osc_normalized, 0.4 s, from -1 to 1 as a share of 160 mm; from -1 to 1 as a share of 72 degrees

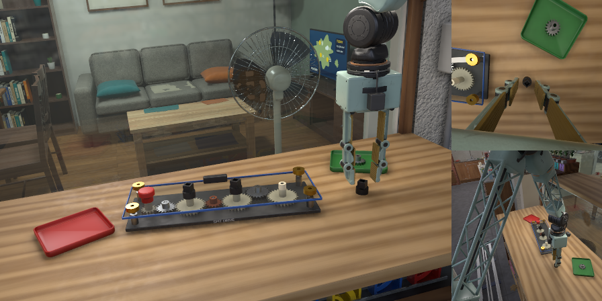R 588 259 57, 0 0 -100, -19 -98 0, 48. Base. Camera -227 786 495, 91 -22 -36, -26 -96 -7

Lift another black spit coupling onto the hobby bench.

[0.050, 0.351, 0.296, 0.000, 0.000, 0.000, 0.46, 0.000, 0.000, 0.000]
